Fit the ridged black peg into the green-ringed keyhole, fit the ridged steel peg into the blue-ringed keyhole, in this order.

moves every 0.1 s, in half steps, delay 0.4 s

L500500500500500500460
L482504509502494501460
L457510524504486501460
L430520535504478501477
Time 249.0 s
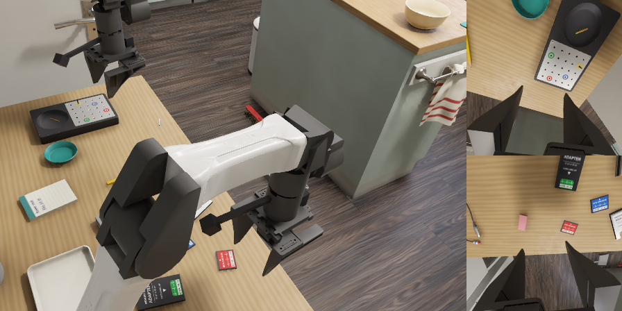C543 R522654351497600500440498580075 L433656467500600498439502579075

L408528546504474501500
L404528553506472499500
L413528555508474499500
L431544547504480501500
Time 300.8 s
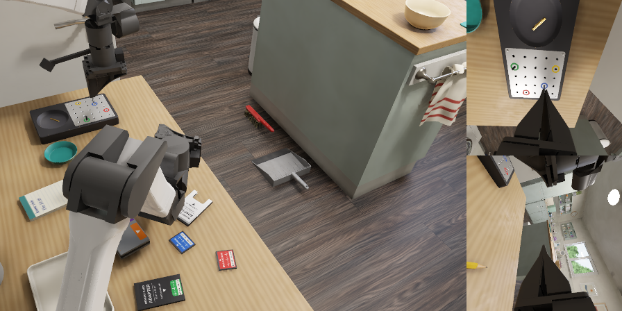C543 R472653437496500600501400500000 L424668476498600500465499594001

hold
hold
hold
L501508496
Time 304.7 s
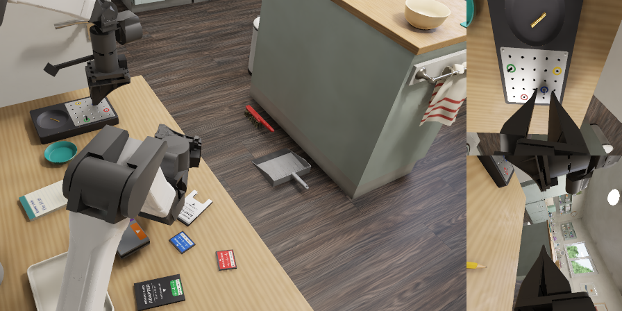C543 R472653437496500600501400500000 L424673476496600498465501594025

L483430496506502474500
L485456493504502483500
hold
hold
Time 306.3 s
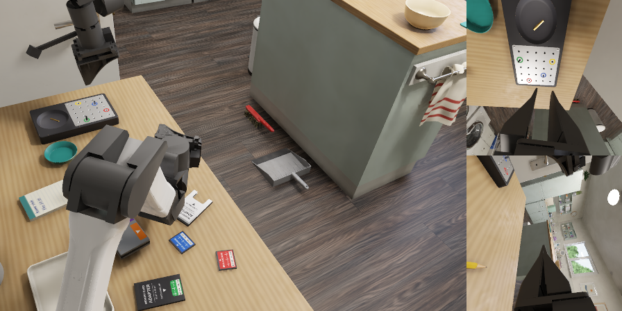C543 R472653437496500600501400500000 L422657476510599504466500594025

done
